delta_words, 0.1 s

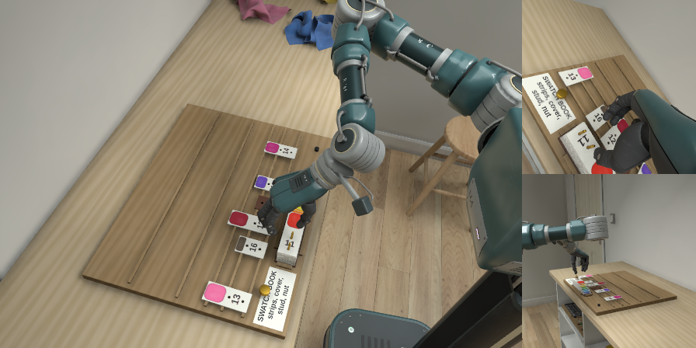R 103 707 481, 0 100 2, -98 0 -19, 42, tips 14 18 124, 24 75 125, 7 76 125, -10 40 63, -21 39 57. Base. Camera 815, 6 75 65, 100 -7 0

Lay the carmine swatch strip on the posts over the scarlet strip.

R left 15 down 3 away 19 ccw 19 close 1t500500500i500500500m500500500r500500502l501500502 B500500500
